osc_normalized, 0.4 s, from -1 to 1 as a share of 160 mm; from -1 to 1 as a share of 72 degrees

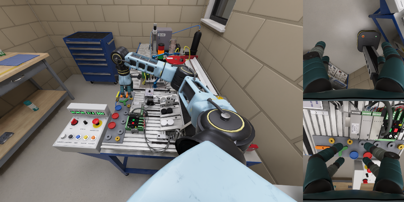R 537 -295 160, -1 1 -100, -71 70 1, 42, tips 18 -29 131, 19 29 131, -19 30 131, -19 -29 131. L 379 301 304, 0 0 -100, 0 -100 0, 112, tips 19 66 131, 19 -66 131, -19 -66 131, -19 66 131. Base. Head -46 46. Camera 110 -58 570, 48 -50 -72, -72 -70 0

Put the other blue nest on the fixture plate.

[0.296, 0.303, -0.300, -0.001, -0.001, -0.036, 0.24, 0.000, 0.000, 0.000, 0.000, 0.000, 0.000, 0.000, 0.000, 0.000, 0.000, 0.000, 0.000, 0.000, 0.005, -0.001, 0.000, 0.000, 0.000, -1.00, 0.000, 0.000, 0.000, 0.000, 0.000, 0.000, 0.000, 0.000, 0.000, 0.000, 0.000, 0.000, 0.000, 0.000, 0.000, 0.000, 0.000]
